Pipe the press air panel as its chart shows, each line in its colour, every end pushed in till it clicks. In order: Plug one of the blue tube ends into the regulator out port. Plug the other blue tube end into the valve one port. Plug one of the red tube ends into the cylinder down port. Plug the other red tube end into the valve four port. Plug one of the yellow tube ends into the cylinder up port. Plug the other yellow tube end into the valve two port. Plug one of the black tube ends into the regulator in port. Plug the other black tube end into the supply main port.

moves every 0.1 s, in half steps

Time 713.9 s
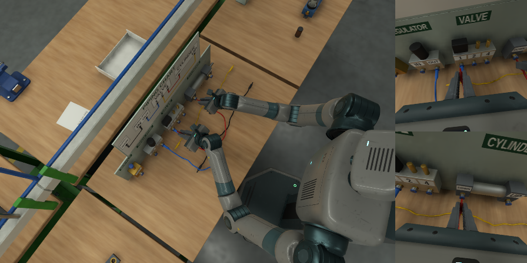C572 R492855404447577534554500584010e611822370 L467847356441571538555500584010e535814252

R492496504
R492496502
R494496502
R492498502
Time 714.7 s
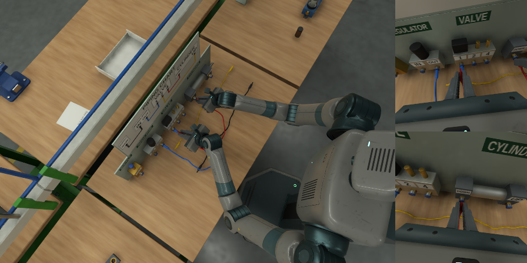C572 R490854406447578534554500584010e607821371 L468846356441571538555500584010e535814252

R478496511
R476496513
R478496513
R480496512
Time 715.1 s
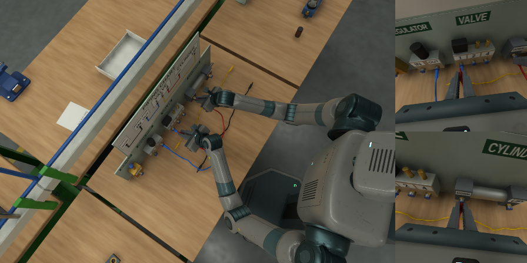C572 R489854406448579534554500584010e605821372 L468846356441571538555500584010e535814252

R482496510
R492496504
R502498496
R504498494
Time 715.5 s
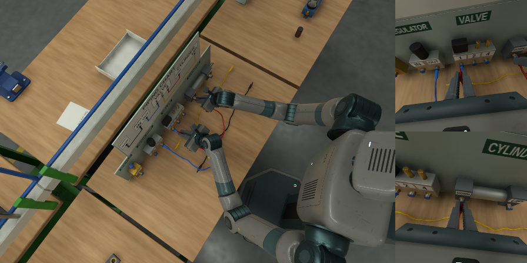C572 R489855406447578534554500584010e606821371 L467847356441571538555500584010e534814252

hold
hold
hold
hold
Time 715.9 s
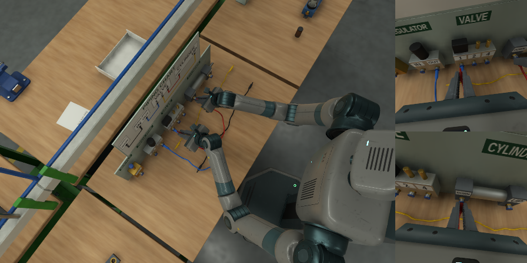C572 R489855406447577535554500584010e607821371 L467846356441571538554500584010e535814252

hold
R500496496500500500520
R498496498
R498494500
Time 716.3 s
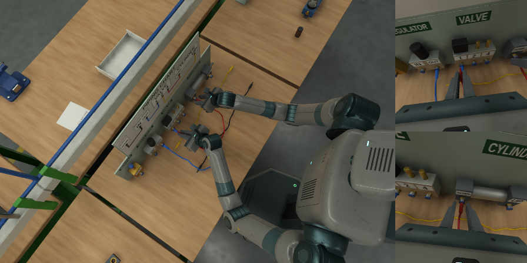C572 R489854406447577535554500584030e607821371 L467846356441571538554500584010e535814251

hold
Le476488495
R502496498 Le454478487
Le436470480
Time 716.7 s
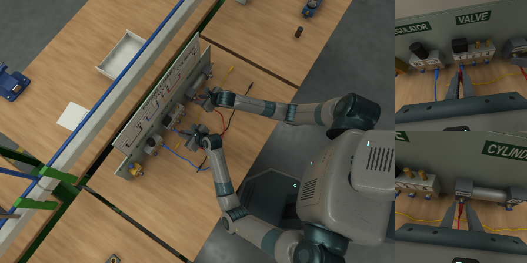C572 R488854406447577534555500584030e607821371 L468846356441571538554500584010e532813251

Le432466480
R504494496500500500504 L502498498e436466484
R524474489 L506498502e456472495
R548454487 L514500512e480484510
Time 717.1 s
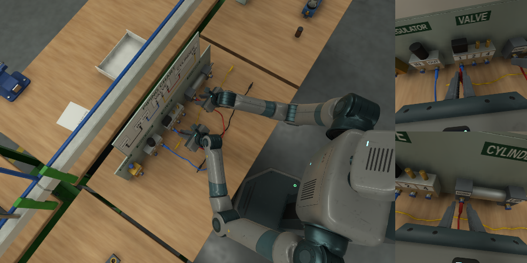C572 R490852406447577534555500584034e607821371 L468847357441571538554500584010e522808248

R574442508 L537502539e509492540
R591444540 L562506569e530498569
R596460576 L580512596e542492595
R592474594 L578522604e540482601
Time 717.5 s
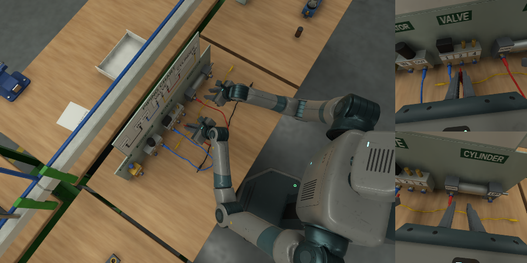C572 R504844412447577535555500584034e618820376 L477848368441571538554500584010e526807256

R570486584 L550532589e530478587
R547492557 L517540562e518478564
R523494527 L497530530
R510494508 L494516508
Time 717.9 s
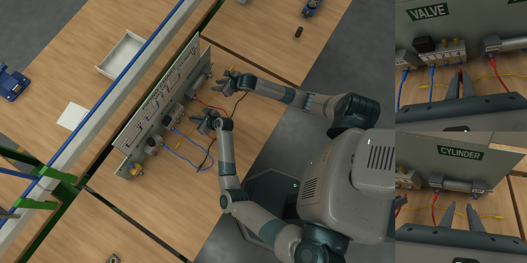C572 R512843422446577534554501584034e627817383 L481854379441571538554500584010e530804268

hold
hold
hold
hold
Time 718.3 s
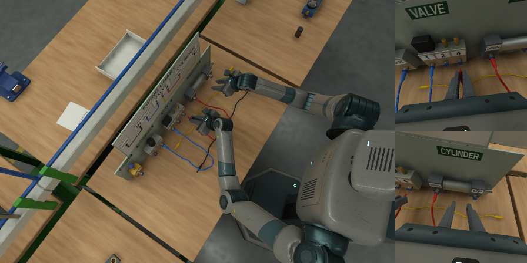C572 R512843422447577534554500584034e628817383 L481854379441571538555500584010e530804268

hold
hold
hold
hold
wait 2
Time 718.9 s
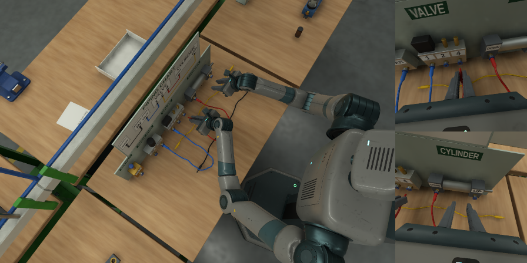C572 R512843422447577534555500584034e628817383 L480854379441571538555500584010e530804268

L492498506
L484496512
L480496514
L482496510
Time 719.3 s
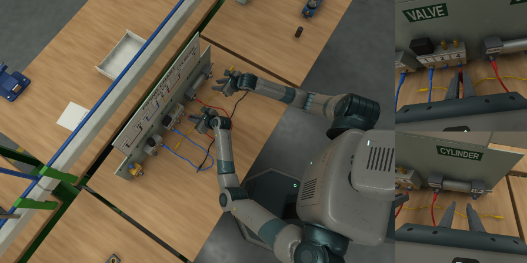C572 R512843422447577534555500584034e628817383 L478855381441571538554500584011e529803270

L486498506
L490496504
L492496502
L494496502
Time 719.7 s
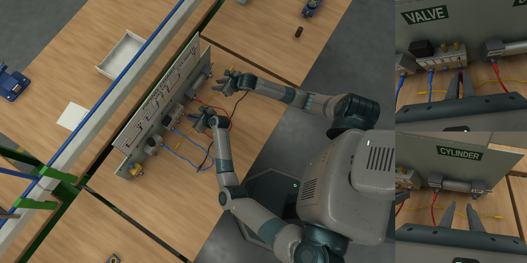C572 R512843422447577534555500584034e628817383 L476854382441572538555500584011e529802272

L492498504
L490496506
L486496508
L482496510
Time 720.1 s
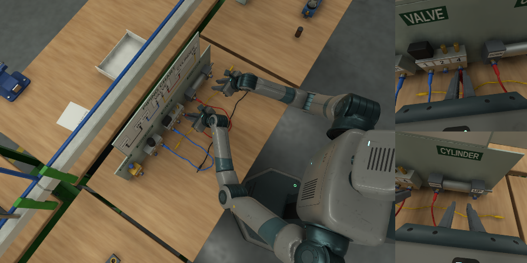C572 R512843422447577534555500584034e627817383 L475854383442572538554500584011e529800273

L482496510
L480496512
L476496511
L476496513
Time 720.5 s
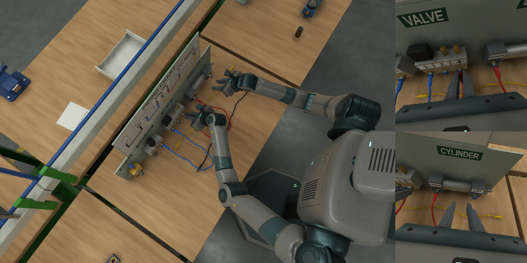C572 R512843422447577534555500584034e627817383 L474854383442573537554500584011e528799275

hold
L482496510
L494496502
L504496494
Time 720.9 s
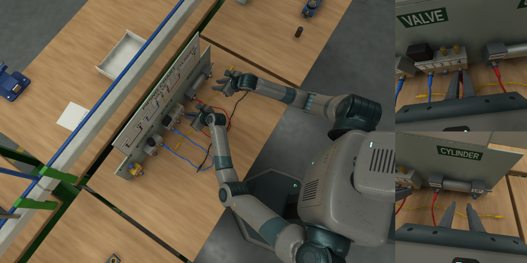C572 R512843422447577534555500584034e627817383 L474854383442573537554500584011e528798276

L506496494
L506496494
L506496494
hold
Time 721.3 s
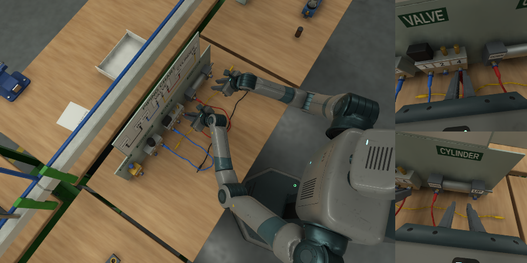C572 R512843423447577534555500584034e627817384 L474855383441571538555500584011e528800274

hold
hold
L502496496500500500519
L500494498
hold
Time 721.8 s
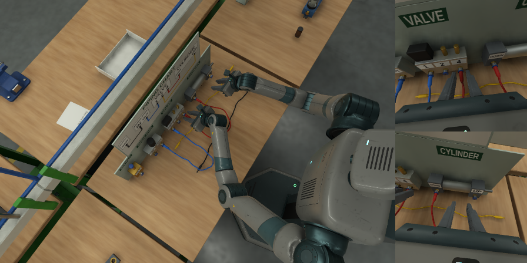C572 R512843422447577534555500584034e628817383 L474854383441571538555500584030e529800273

R502498500 L502492496500498500504
R506500508502510500500 L518476482500490500500
R514498520502522500500 L533458463500478500500e510512494
R523498533502534500500 L533444439500466500500
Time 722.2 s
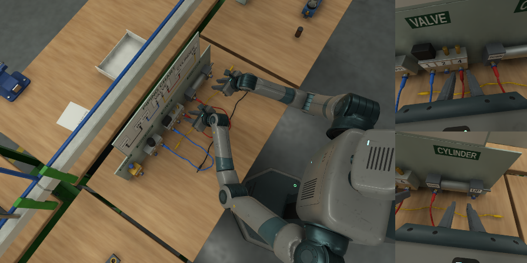C572 R513844424448577537558500581034e627818382 L476851381440572536551500586034e529801273

R533496543502542502500 L520444414500458500500
R537496549502548502500 L490454398500454500500
R539496553502550502500 L465468385500452500500
R541496555504550500500 L441482377498450500500e489510470
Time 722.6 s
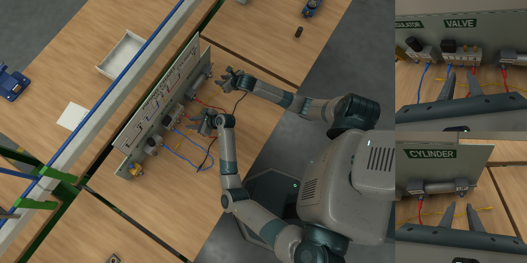C572 R518843432458576549576500565034e623820377 L476844367433572521529499596034e531805269

R541498557504550500500 L427490370498450500500e481506468
R543498555504548500500 L419496368498450500500e475502465
R543498553502548500500 L419498368500452500500e477502465
R543496553502548500500 L419498370500452500500e477500467
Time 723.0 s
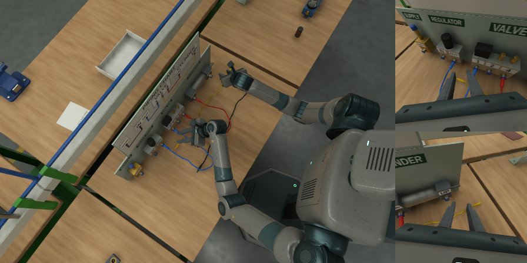C572 R525843441473576560591500541034e618822373 L464843346431572501502500600034e528806263

R543498553502548500500 L421500372500452500500e477498471
R543508553504548500500 L423510376500452500500e477494477
R541522553504550500500 L429524384498452500500e478492487
R537546551504550500500 L436546398498452500500e486488504
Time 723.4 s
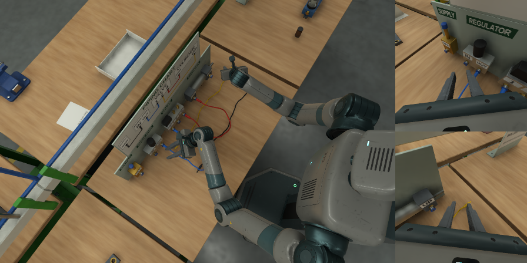C572 R532845450490575566599500515034e611822372 L451845326433572483475500597034e524806258

R531564545502548500500 L446564419500454500500e491484522
R523572537502540500500 L461572443500460500500e497480534
R515568526502532500500 L475568463500468500500
R510546514502520500500 L488546480
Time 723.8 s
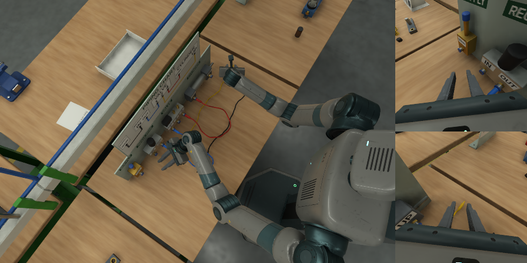C572 R536856458507574567600500490034e603821370 L443856315440572467452500588034e523803262

hold
hold
R502498496
hold
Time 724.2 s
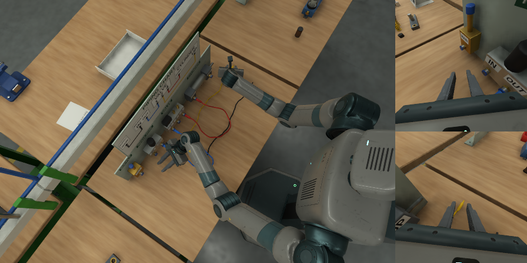C572 R536859458510574567599500486034e602821369 L442859314441572465449500586034e523803263

L500500498
hold
L500498498
hold
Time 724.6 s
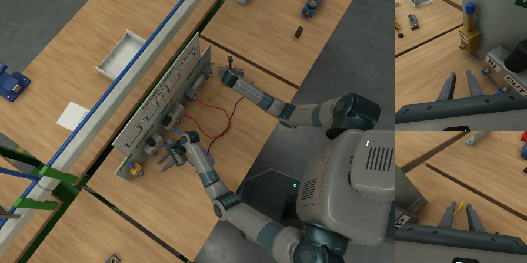C572 R536859459510574567599500486034e602821369 L442859314441572465449500586034e523803263

hold
R504496498 L502496496
hold
hold
hold
